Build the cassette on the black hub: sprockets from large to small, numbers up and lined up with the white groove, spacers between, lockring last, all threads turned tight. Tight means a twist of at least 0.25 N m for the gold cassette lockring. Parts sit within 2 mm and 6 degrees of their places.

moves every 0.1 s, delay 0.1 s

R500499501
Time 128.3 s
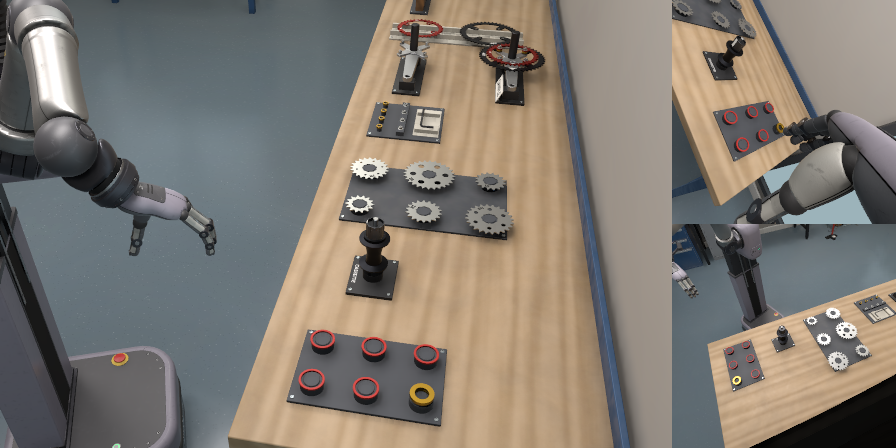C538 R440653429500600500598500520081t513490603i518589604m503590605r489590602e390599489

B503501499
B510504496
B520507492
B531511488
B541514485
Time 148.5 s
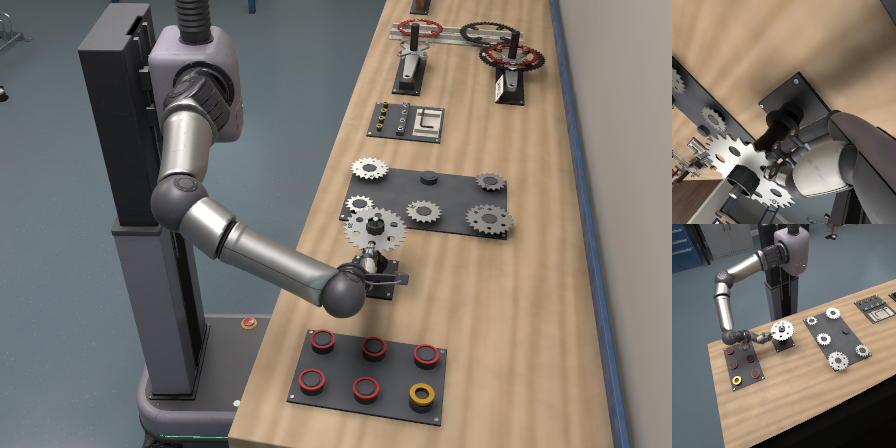C538 R513704485522482596501598518000t512534604i519543604m504543604r492537547e436664467

hold
hold
R499500501
hold
Rt501513495i499495498m500496498
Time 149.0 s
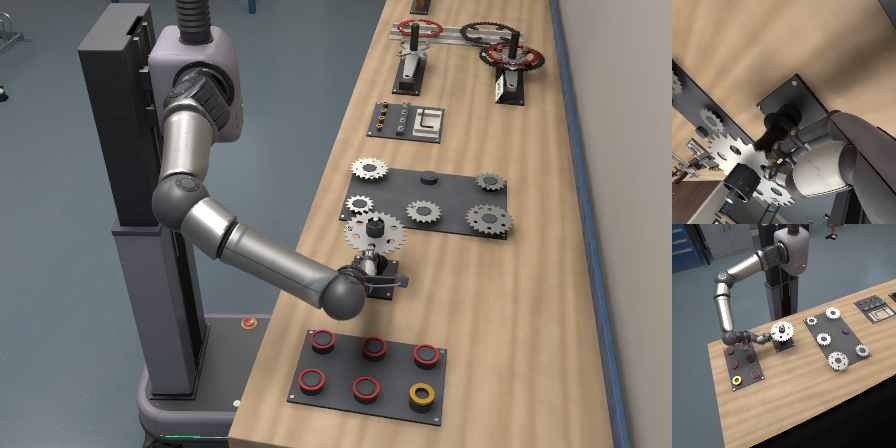C538 R513705485522482596501598518000t512534604i519543604m504544604r492537547e436664467

Rt499500500i500499500m500499500
Rt500499500i500502500m500502500
R500499501t500498499i500503500m500503500
Rt500498499i500505500m500504500
R500499501t500494500i500508500m500507500r500499502
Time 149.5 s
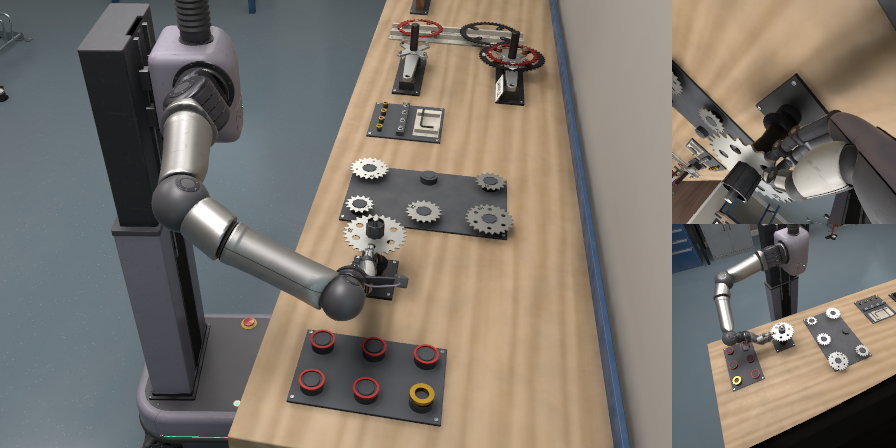C538 R513705485522482596501598518002t512531604i520545604m503546604r492537547e436663467

Rm501507501r500499504
Rt501495501i500505501r500499504
Rr500499505
Rm501501500r500499504
R499499497r500499504
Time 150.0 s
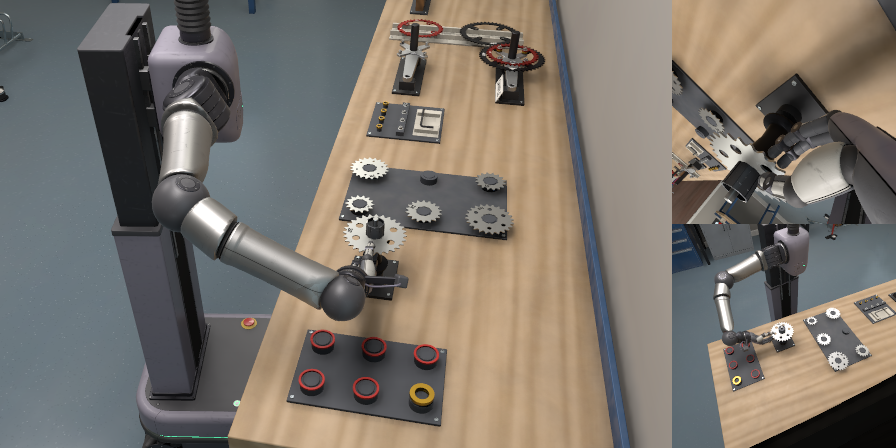C538 R513705485522482596501598518015t513525604i520553605m504553605r492535552e436663467

R497499489
R496497480496500501500r500499502
R494493475489500502500
R494487474479500504500
R494481475467501506500
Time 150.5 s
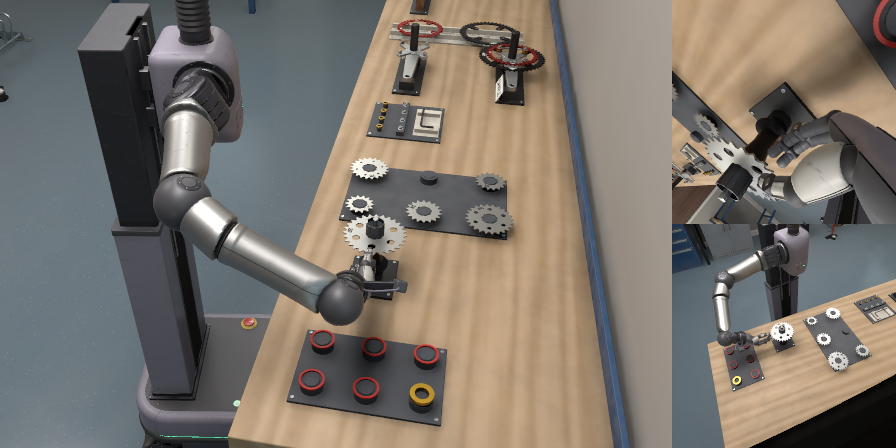C538 R512704479522488597500599512016t513525604i520553605m505553605r492534556e437663467

R495479479463502507500
R496480482465503506500
R498485487474502504500
R499491493485501503500
hold
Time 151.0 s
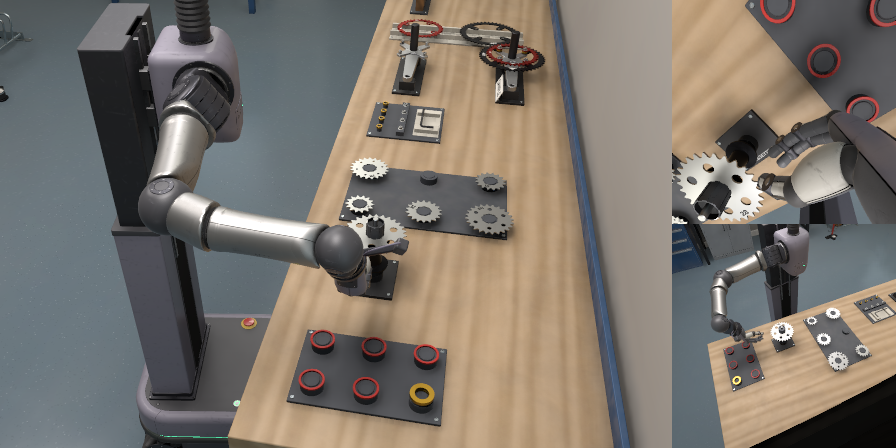C538 R510698471524531592492595470016t513525605i520553605m505553605r492534556e431665467

hold
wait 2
Rt500499500i500502500
Rt500492502i500511502m499494495
Rt500479502i498523502m499484480
Rt500470499i497529499m500485468
